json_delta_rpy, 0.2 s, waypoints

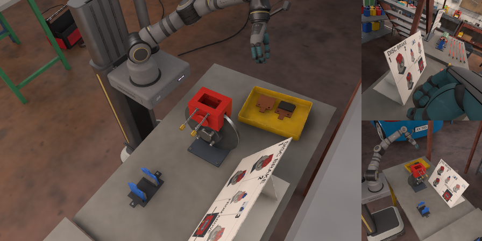R 572 142 356, 42 2 -91, 4 -100 0, 14, tips 13 26 104, 17 53 105, 4 53 105. Base. Camera 911 -567 993, -48 41 -77, 75 65 -12

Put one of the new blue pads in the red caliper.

{"arm": {"position": {"x": -1.8, "y": -0.9, "z": 1.1}, "rotation": {"roll": 0.3, "pitch": 0.2, "yaw": -0.2}, "grip": 0.17, "thumb": {"thumb_x": 0.3, "thumb_y": -1.0, "thumb_z": 0.2}, "index": {"index_x": 0.0, "index_y": -0.1, "index_z": 0.0}, "middle": {"middle_x": -0.8, "middle_y": 0.2, "middle_z": -0.1}}, "base": {"forward": -22.8, "left": -33.9, "turn_left": -0.9}}
